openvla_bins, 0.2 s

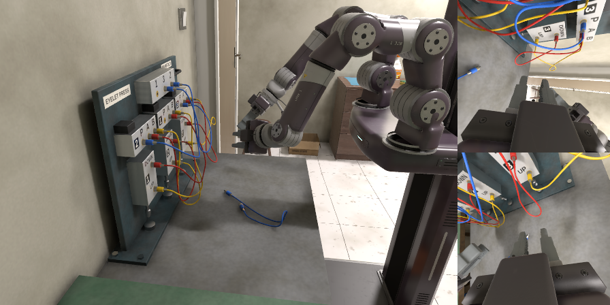R 49 -94 1115, -67 73 15, 14 -8 99, 26. L 29 -40 981, -54 4 84, 7 -99 10, 26. Base. Camera 592, 0 -91 -42

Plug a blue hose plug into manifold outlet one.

128 129 126 128 128 128 71 128 129 127 128 128 128 70 127 157 128
